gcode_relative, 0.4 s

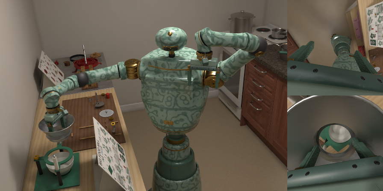R 515 -491 266, 0 0 -100, 100 3 0, 89. L 356 233 545, 7 0 -100, 0 -100 0, 110. Base. Camera 1606 463 1168, -82 -34 -47, -35 93 -6

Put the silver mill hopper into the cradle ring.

T1 G91 G1 X0.0 Y0.0 Z0.0 A0.0 B0.0 C0.0 S95.0
M100 (base) 10.9 8.1 0.0
